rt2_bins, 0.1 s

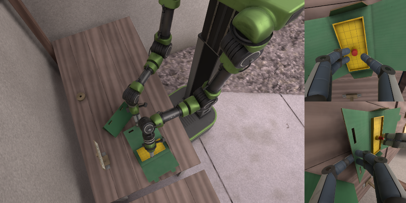R 502 53 897, 19 63 -75, 15 74 66, 0, tips 0 -9 145, 12 8 147, -12 8 146. L 528 222 902, 0 0 -100, 40 92 0, 25, tips 0 22 146, 12 -21 147, -12 -20 146. Base. Camera 639 476 2194, -20 -35 -91, -82 57 -3

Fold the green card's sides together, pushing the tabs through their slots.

0 128 128 128 128 128 128 255 128 128 128 128 128 128 128 128 128 128 128 127 128 128 128 207 128 126 127 128 129 127 128 128 128 128 128 128
